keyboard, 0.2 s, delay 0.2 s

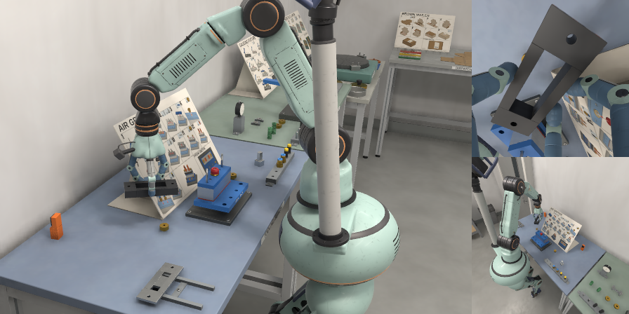R -214 634 1222, 1 100 1, -27 0 96, 45, tips 0 -44 147, 16 16 143, -18 16 144. Base. Camera 768, 1 41 91, 100 -3 0

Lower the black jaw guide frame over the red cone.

> d38 r18 w21 k1 q12 x15
